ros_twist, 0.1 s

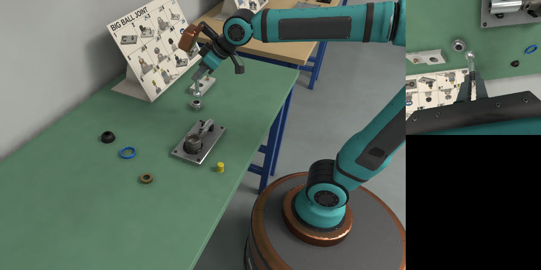R 540 120 972, 57 15 -81, -27 96 -1, 10. Camera 12 867 1506, 42 -63 -65, -83 -56 1

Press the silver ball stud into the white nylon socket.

twist: {linear: {x: -0.110, y: 0.197, z: 0.014}, angular: {x: 0.00, y: 0.03, z: 0.45}}
gripper: {position: 0.000}
